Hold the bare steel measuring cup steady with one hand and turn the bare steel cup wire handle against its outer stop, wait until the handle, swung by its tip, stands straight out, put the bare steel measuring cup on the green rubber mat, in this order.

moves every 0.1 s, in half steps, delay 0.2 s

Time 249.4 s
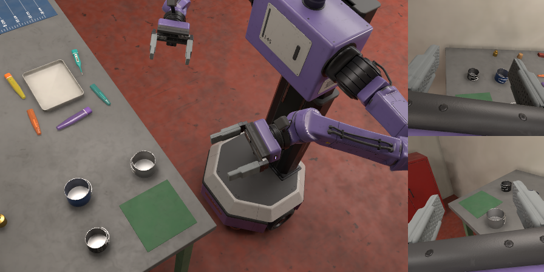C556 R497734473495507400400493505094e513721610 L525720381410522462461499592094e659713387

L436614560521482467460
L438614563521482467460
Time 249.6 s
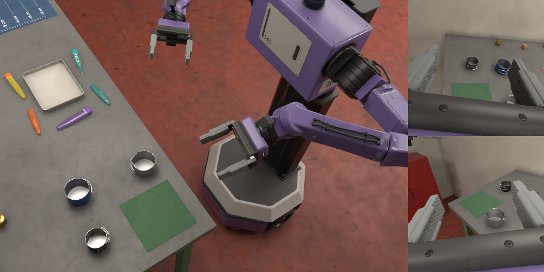C556 R497734473495507400400493505094e513721610 L520728386414532459456497590089e650706385

L438614563521482467460
L439614565521482467478
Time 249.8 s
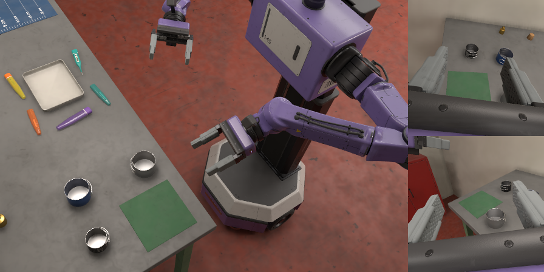C556 R497734473495507400400493505094e513721610 L516735389418539458453497588054e639700384

L439612565521482467500
L439612565521482467500
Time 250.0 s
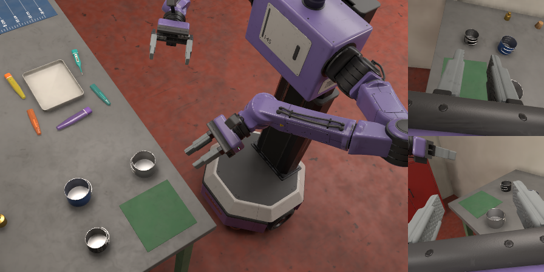C556 R497734473495507400400493505094e513721610 L511744394424549456448496585032e627696385

L439612565521484467500
L440612567522484468500
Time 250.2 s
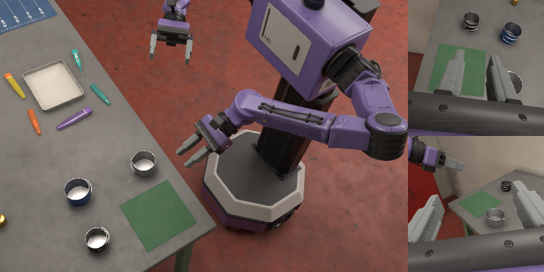C556 R497734473495507400400493505094e513721610 L506753399432558456443496582032e615694388

L440612567522484468500
L442608566520484469500
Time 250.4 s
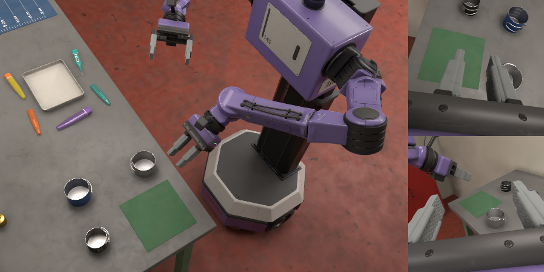C556 R497734473494507400400493505094e513721610 L501762404439566456439497579032e604695391

L444604565520484469500
L452592559518486473500
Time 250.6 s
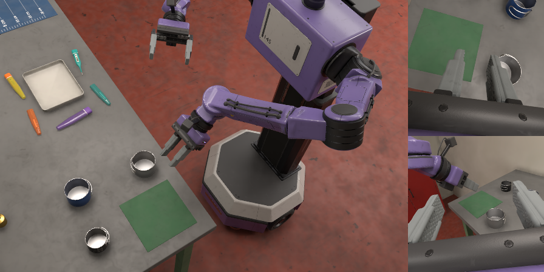C556 R497734473495507400400493505094e513721610 L497771409447574458435498576032e594698395

L461572547514488479500
L475548531511492486500
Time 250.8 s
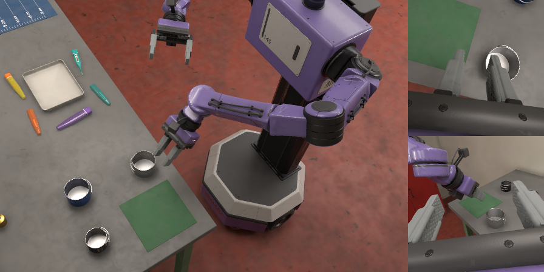C556 R497734473495507400400493505094e513721610 L492779414455580459432499573032e585702400

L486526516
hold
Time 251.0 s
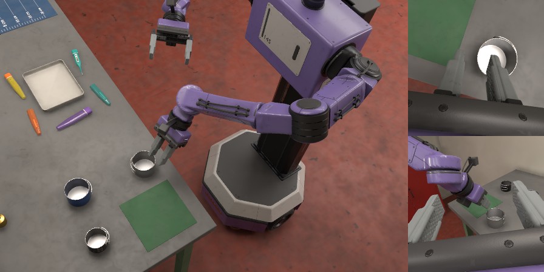C556 R497734473495507400400493505094e513721610 L490784417461583461430500571032e580705403

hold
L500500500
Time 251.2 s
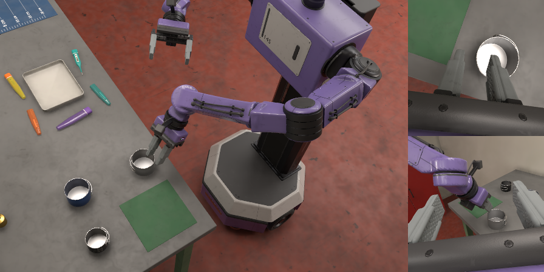C556 R497734473495507400400493505094e513720610 L489785417462584462429500571032e579706404

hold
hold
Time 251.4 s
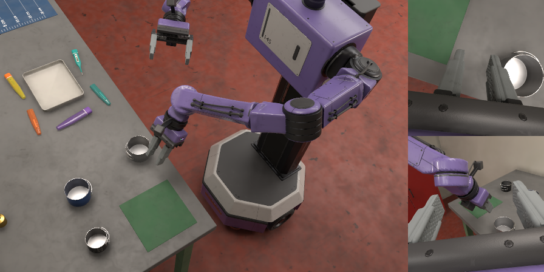C556 R497734473495507400400493505094e513720610 L489785418462584462429500571032e579707404

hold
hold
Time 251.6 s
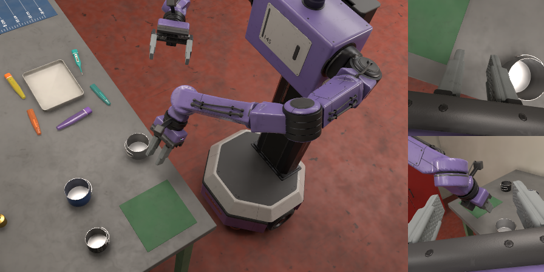C556 R497734473495507400400493505094e513720610 L489785418462584462429500571032e579707404

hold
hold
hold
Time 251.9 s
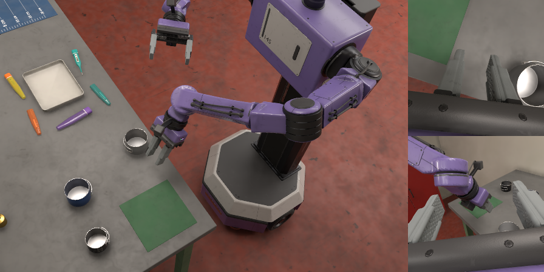C556 R497734473495507400400493505094e513720610 L489785417462584462429500571032e579707404

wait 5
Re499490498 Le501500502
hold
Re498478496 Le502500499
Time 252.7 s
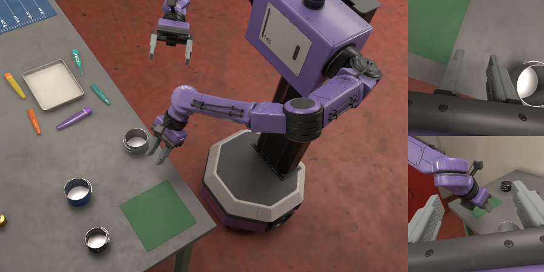C556 R497734473495507400400493505094e513720610 L489785417462584462429500571032e579706404

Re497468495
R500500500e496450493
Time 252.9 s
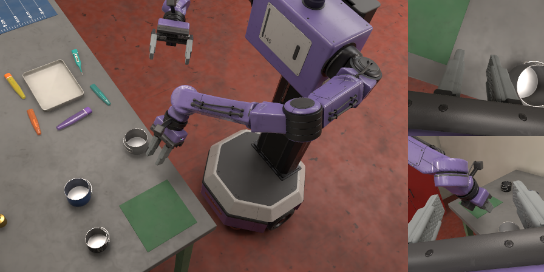C556 R497734473495507400400493505094e513719610 L489785417462584462429500571032e579706404

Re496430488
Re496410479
